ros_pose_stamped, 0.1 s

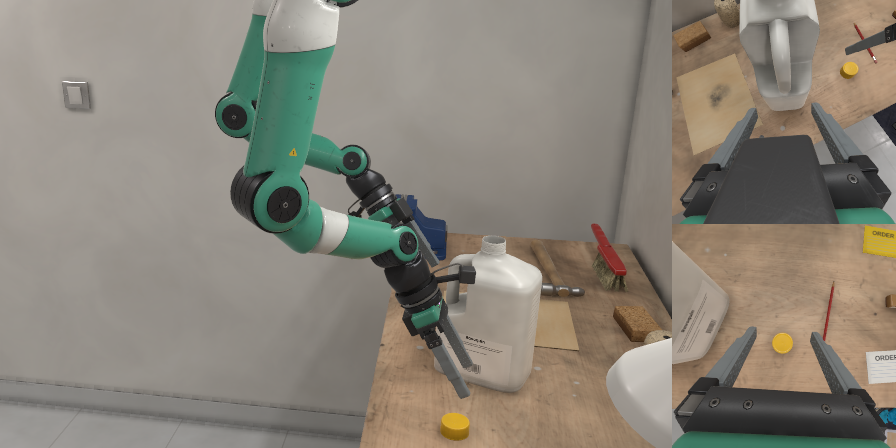R 227 -186 110, 47 -16 -87, -32 -95 0, 80. L 216 76 181, 51 -39 -77, -60 -80 0, 80. Base. Camera -89 -1158 738, 10 93 -35, 99 -11 1
right_pose: {position: {x: 0.2272, y: -0.1863, z: 0.1102}, orientation: {x: 0.953, y: -0.155, z: 0.256, w: 0.043}}
right_gripper: {position: 0.0800}
left_pose: {position: {x: 0.2160, y: 0.0760, z: 0.1806}, orientation: {x: 0.892, y: -0.297, z: 0.324, w: 0.109}}
left_gripper: {position: 0.0800}
base: {forward: 0.0000, left: 0.0000, turn_left: 0.000}

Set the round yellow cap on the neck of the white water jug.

right_pose: {position: {x: 0.2242, y: -0.1860, z: 0.0885}, orientation: {x: 0.953, y: -0.155, z: 0.256, w: 0.042}}
base: {forward: 0.0001, left: 0.0000, turn_left: 0.000}
